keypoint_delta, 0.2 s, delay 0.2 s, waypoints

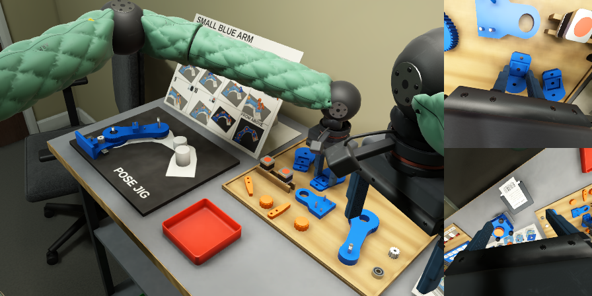R 196 364 325, 0 100 0, -42 0 91, 110. L 258 635 776, 1 100 0, -62 0 78, 34. Base. Camera 663, 0 58 81, 100 -1 0

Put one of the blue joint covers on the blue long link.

R501500500500501500498501499 L500500500521500473478500527 B500500500
